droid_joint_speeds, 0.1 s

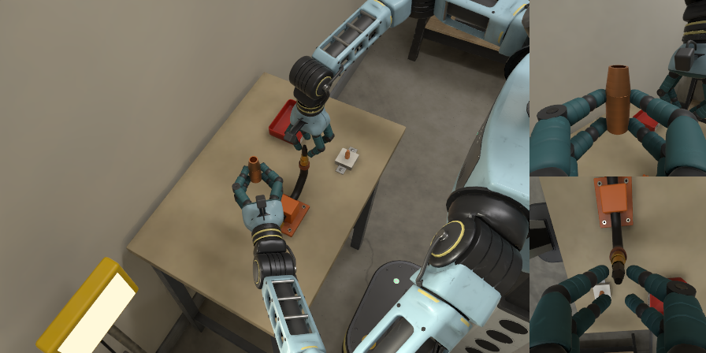R joints 89 20 -101 93 -91 79 -102, 454 -25 988, 0 0 -100, 100 -9 0, 18, tips 19 -17 131, 19 17 131, -19 16 130, -19 -16 130. L joints 29 69 -64 112 -139 -23 -73, 499 141 1047, 64 -77 0, -77 -64 0, 19, tips 18 18 130, 19 -17 130, -19 -18 130, -19 17 130. Torso joints 787. Base. Camera 162 584 1904, 31 -44 -84, -86 -50 -6

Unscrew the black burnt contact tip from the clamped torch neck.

[-0.02, -0.04, 0.04, 0.10, -0.04, 0.02, 2.27, 0.83, 0.000, 0.000, 0.000, 0.000, 0.000, 0.000, 0.000, 0.000, 0.000, 0.000, 0.000, 0.000, 0.00, 0.00, 0.00, 0.00, 0.00, 0.00, -0.01, 0.96, 0.000, 0.000, 0.000, 0.000, 0.000, 0.000, 0.000, 0.000, 0.000, 0.000, 0.000, 0.000, 0.001, 0.000, 0.000, 0.00]
